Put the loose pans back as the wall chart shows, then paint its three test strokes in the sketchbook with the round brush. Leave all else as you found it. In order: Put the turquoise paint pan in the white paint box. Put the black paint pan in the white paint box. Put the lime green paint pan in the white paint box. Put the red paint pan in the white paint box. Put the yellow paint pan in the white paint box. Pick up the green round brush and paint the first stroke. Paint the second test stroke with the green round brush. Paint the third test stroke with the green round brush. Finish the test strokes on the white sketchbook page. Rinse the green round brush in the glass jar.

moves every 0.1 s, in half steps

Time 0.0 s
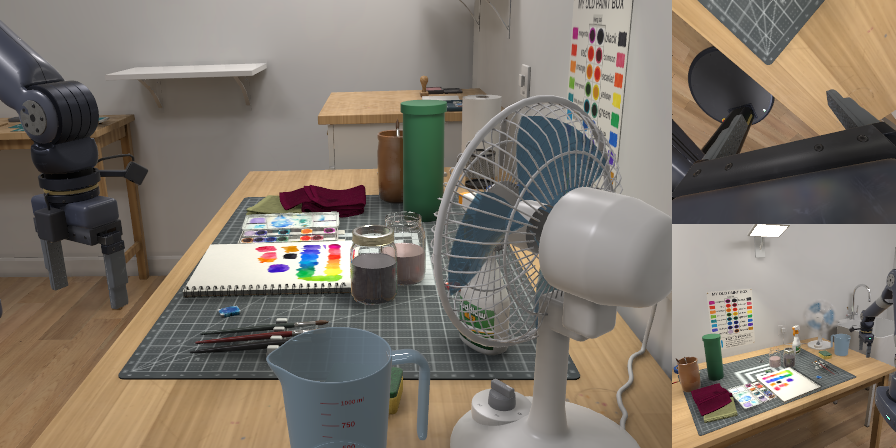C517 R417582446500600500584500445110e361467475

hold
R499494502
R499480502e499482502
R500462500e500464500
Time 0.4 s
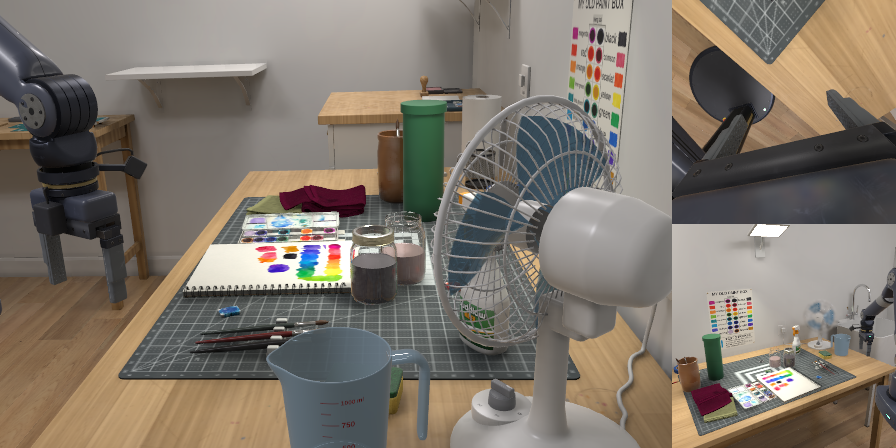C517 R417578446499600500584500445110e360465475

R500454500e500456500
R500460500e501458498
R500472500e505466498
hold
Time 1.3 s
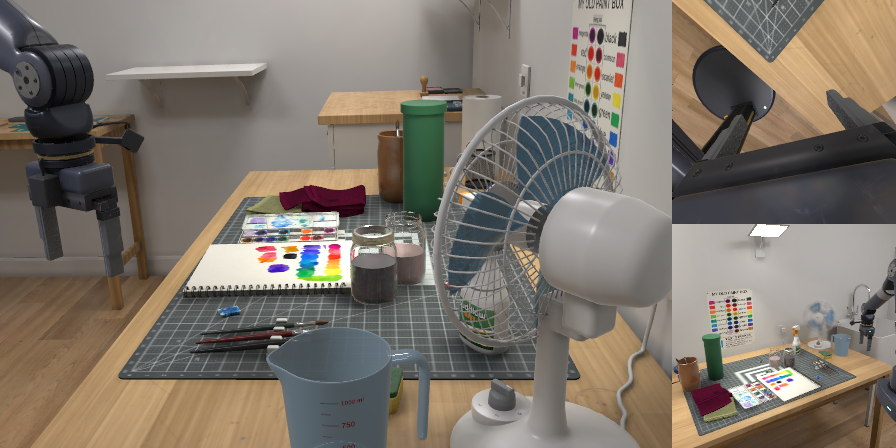C517 R417571446499600500584500445110e361456475

B504502495
B509504486
B515507476
B522510468
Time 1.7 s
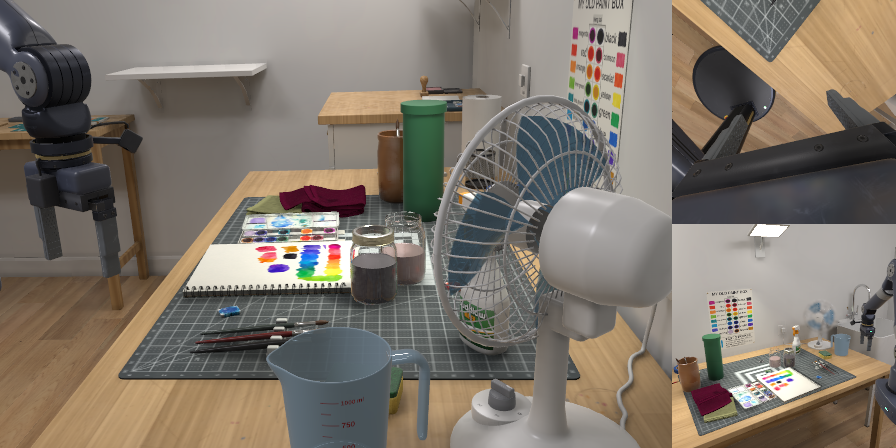C517 R416571446499600500581500442110e361456477

B528513459
B533514451
B538516443
B544518436
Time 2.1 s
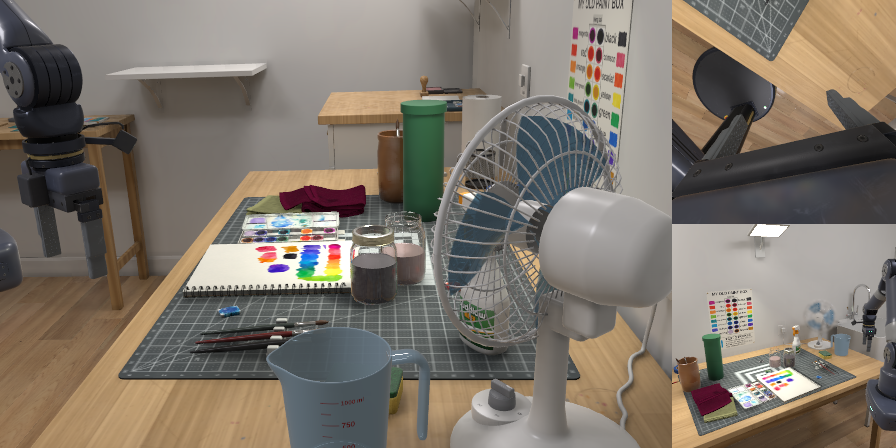C517 R414571447500600500574500432110e363456486

B547519432
B551520426
B552521423
B554521421
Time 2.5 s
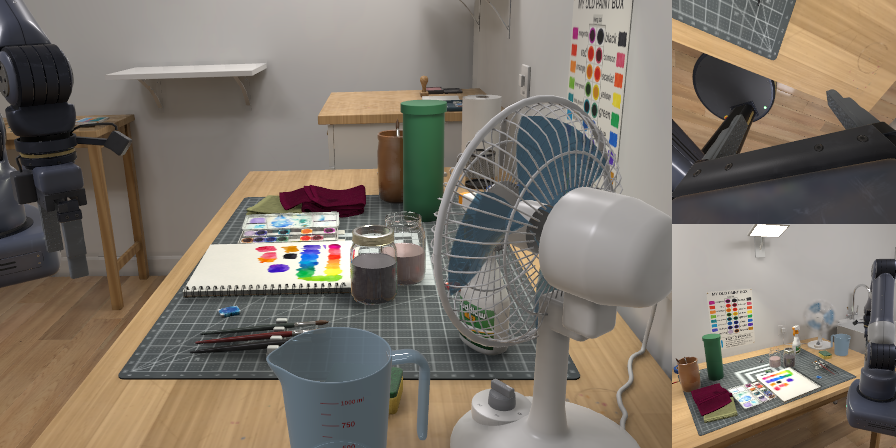C517 R410571450500600500555500416110e369456499

B555521420
B555521419
B554521420
B553521423
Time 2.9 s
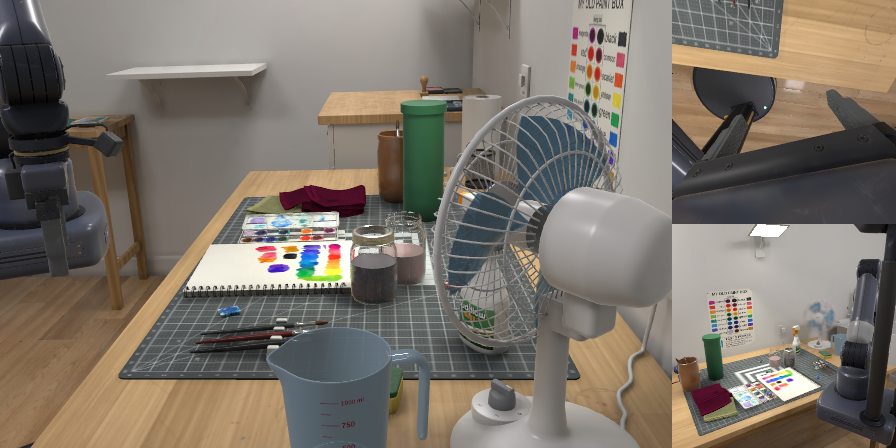C517 R406571453500600500533500406110e379456511

B552521425
B548520429
B544518434
B540516441
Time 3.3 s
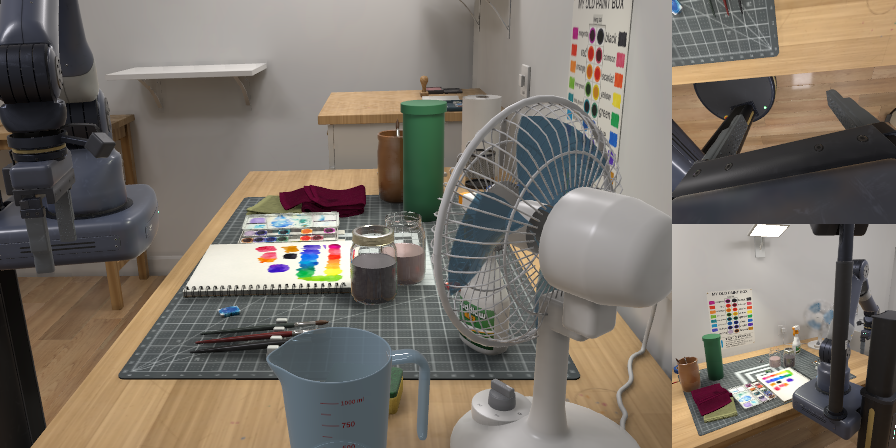C517 R404571457500600500512500401110e390456519

B536515447
B531513455
B524511464
B518508472
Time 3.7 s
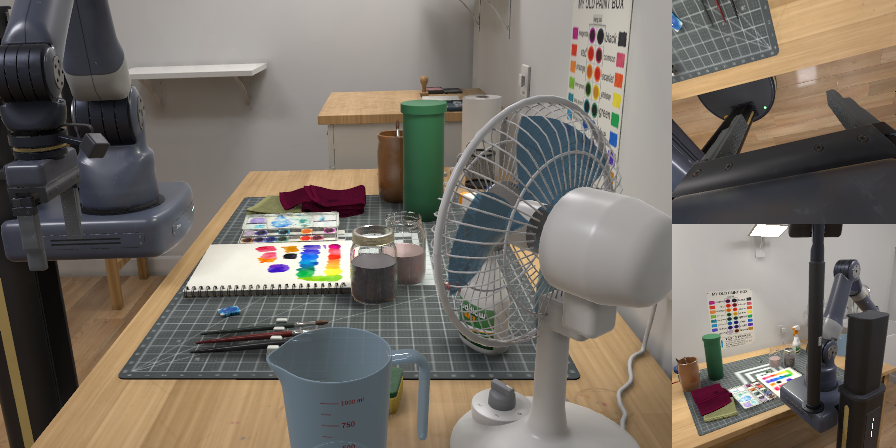C517 R403571460500600500498500400110e398456523

B512505481
B506503491
hold
R498498501
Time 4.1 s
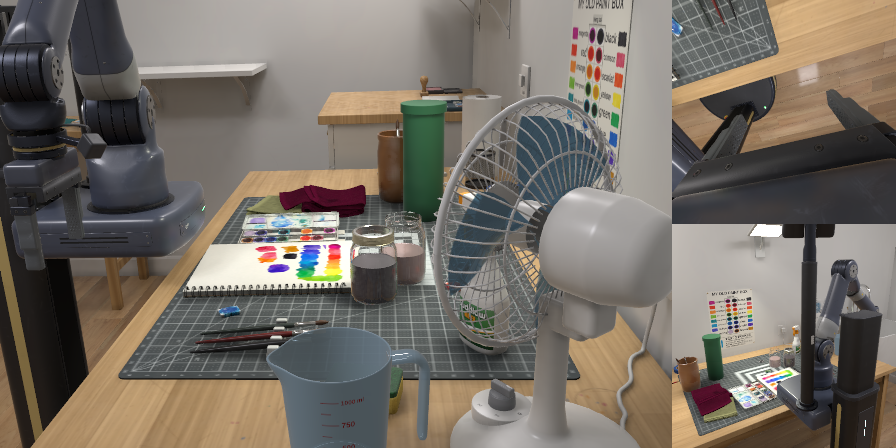C517 R403571460500600500494500400110e400456524

hold
hold
R515484516499496506460
R533474533498492508460
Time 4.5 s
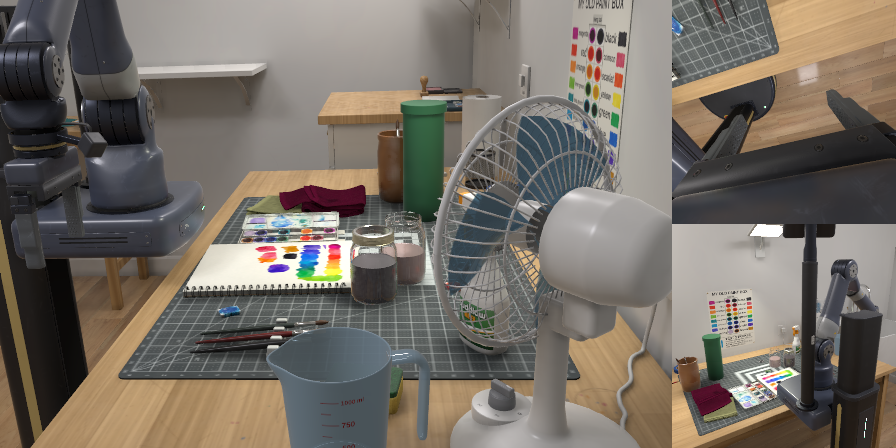C517 R404570461498600500495500400109e400455526

R549500550497488514460
R557536559496486517460
R559550562498484518460
R560552564498484518460
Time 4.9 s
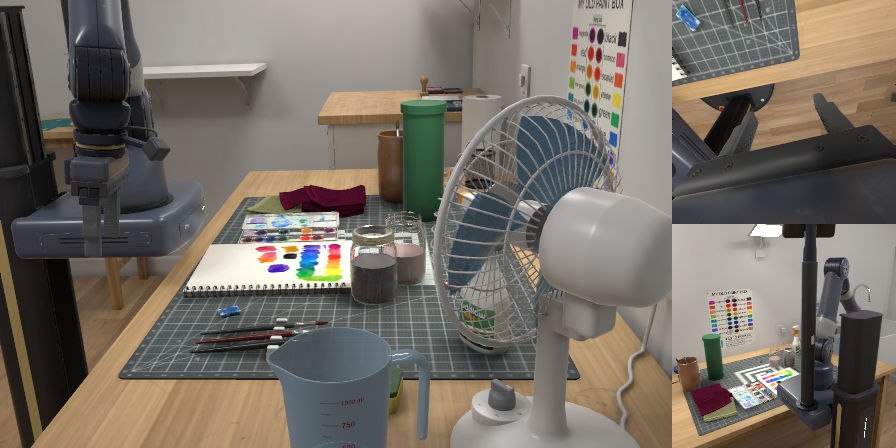C517 R416574473486599497506498400073e407454530

R561552561496484517500
R560550559496484517500
R561550561498484516500
R562550563498484516500
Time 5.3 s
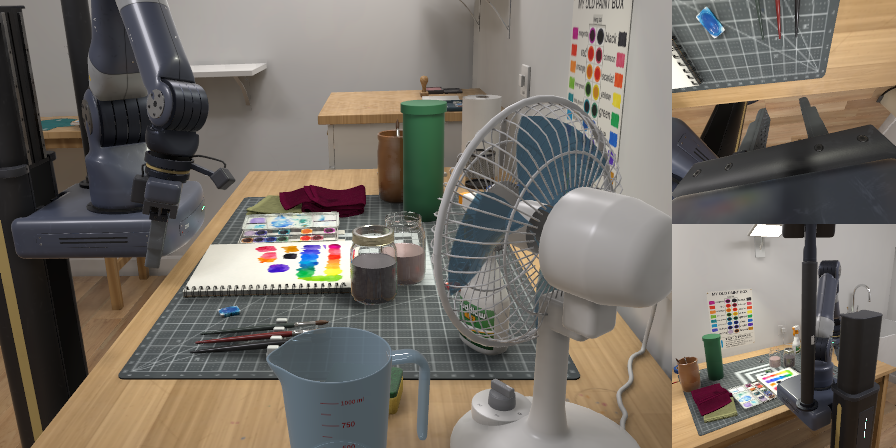C517 R427584484475597493517497401042e420457528

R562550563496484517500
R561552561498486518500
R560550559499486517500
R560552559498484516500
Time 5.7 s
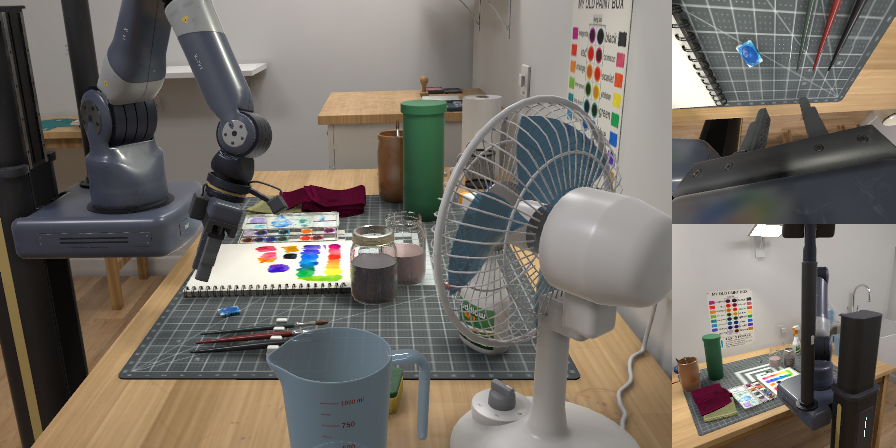C517 R441596497463592488528498404042e439465528

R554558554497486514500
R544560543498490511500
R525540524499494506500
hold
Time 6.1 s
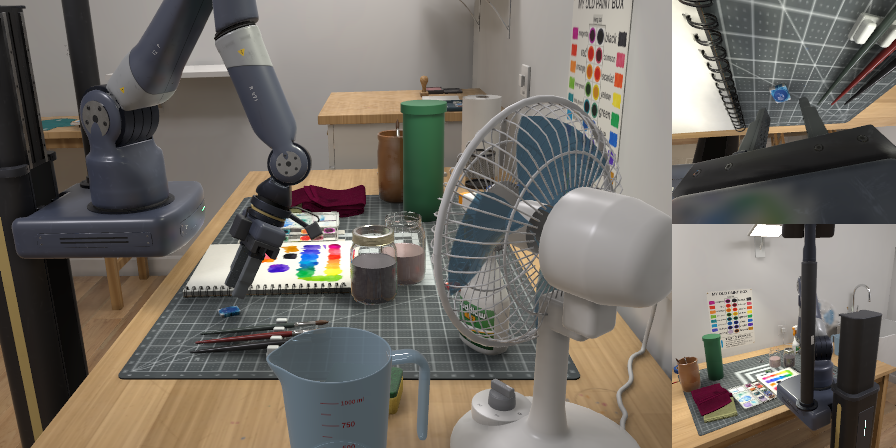C517 R453608508455587481538500407042e456476531

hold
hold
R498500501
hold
